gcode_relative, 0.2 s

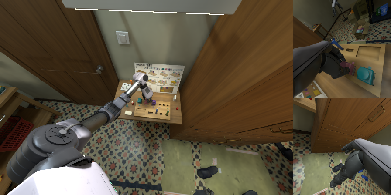R 270 -330 83, 0 0 -100, 100 0 0, 96, tips 15 -12 123, 26 105 124, 5 106 125, -16 106 122, -40 102 103. L 498 340 98, 1 0 -100, 6 100 0, 22, tips 21 -28 124, 22 -65 126, 5 -64 125, -12 -43 56, -28 -40 51. Base. Head 45 60. Camera 207 47 856, 35 36 -87, 71 -70 0

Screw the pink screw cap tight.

T2 G91 G1 X-0.4 Y0.3 Z0.0 A0.0 B0.0 C0.0 S23.5
T2 M100 (thumb) -0.3 2.7 0.3
T2 M100 (index) 0.2 -2.7 -0.2
T2 M100 (middle) 0.0 -2.2 -0.1
